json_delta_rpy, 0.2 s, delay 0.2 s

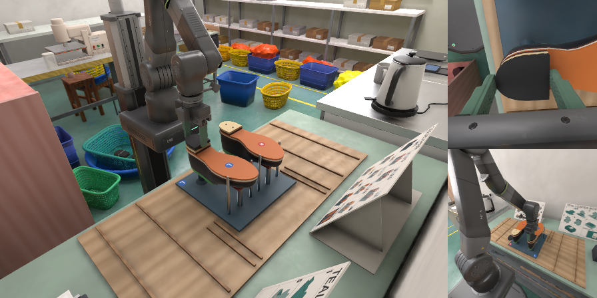R 402 -119 189, 0 0 -100, 100 -1 0, 67. Base. Camera 997 -575 650, -59 58 -56, 71 70 -3

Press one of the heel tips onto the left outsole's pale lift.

{"arm": {"position": {"x": -1.0, "y": 0.8, "z": -6.6}, "grip": 0.52}}
